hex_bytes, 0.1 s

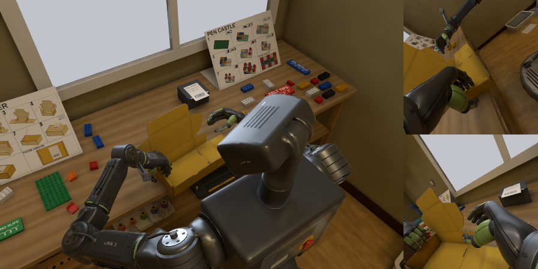R 48 973 951, -81 26 -52, -58 -24 78, 35, tips 15 22 124, 21 72 126, 4 72 125, -13 72 122, -27 74 109. L -156 1000 709, 0 100 0, -80 0 -61, 31, tips 15 -24 124, 21 -70 125, 4 -68 123, -13 -71 122, -27 -72 109. Base. Camera 1082, 0 73 68, 100 0 0

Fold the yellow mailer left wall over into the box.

800800800800800800A26800800800800800800800800800800800800800800800800800800800800800A9380080080080080080080180180D800800800800800800800800800
